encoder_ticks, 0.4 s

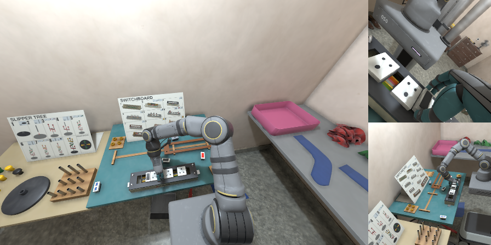R joints 11 49 58 99 -16 81 -126, 309 211 71, 0 -4 -100, -100 0 0, 41, tips 13 13 105, 18 66 105, 3 67 105. Torso joints 518. Base. Head -10 44. Camera 21 145 694, 71 -13 -69, -17 -98 0
2170,2607,2703,3179,1871,2971,610,41,13,13,105,18,66,105,3,67,105,518,0,0,2048,1935,2548

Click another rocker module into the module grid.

2154,2637,2680,3181,1850,2941,609,26,16,48,93,17,42,99,4,53,102,517,0,0,2048,1935,2548
